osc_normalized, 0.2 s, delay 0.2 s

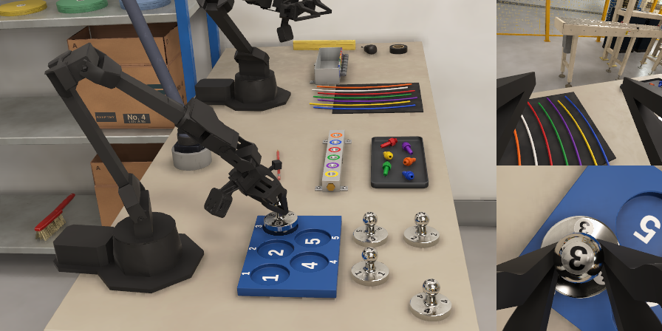R 303 -337 62, 37 33 -87, 70 -71 2, 26. L 272 507 258, 92 -37 -14, -36 -93 10, 66. Camera 611 -1611 777, -25 87 -42, 97 24 -8

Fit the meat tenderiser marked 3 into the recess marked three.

[-0.020, 0.007, -0.029, -0.018, 0.052, -0.007, 0.53, 0.000, 0.000, 0.000, 0.000, 0.000, 0.000, -1.00]
